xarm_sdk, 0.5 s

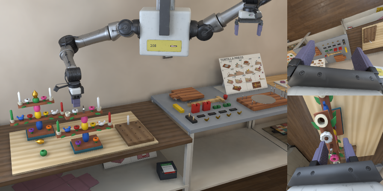R 389 -476 295, -1 -2 -100, -88 -47 2, 40. L 405 415 719, 0 0 -100, 0 -100 0, 94. Base. Camera 1999 90 1037, -92 -10 -39, -11 99 0
right.set_servo_cartesian([388.6, -476.2, 295.2, 179.1, -0.7, -61.7])
right.set_gripper_position(359)
left.set_servo_cartesian([405.4, 414.5, 718.7, -180.0, 0.0, 0.0])
left.set_gripper_position(850)
base.move(0.0, 0.0, 0.0)

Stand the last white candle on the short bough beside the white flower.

right.set_servo_cartesian([273.4, -480.0, 340.9, 179.3, 0.0, -68.5])
right.set_gripper_position(286)
left.set_servo_cartesian([405.1, 414.4, 718.6, -180.0, 0.0, 0.1])
base.move(0.1, 0.0, 0.0)
